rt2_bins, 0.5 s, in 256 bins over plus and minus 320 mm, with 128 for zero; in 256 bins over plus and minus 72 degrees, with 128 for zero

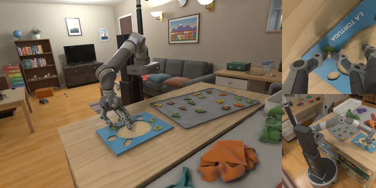R 368 -661 41, 0 0 -100, 87 50 0, 9, tips 0 -17 176, 30 96 176, 0 16 178, -30 100 175. Base. Camera 1021 -1159 476, -62 72 -32, 77 63 -8

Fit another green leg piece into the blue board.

0 129 130 137 128 128 128 224 128 126 128 128 133 125 128 130 128 128 132 126 128 128 128
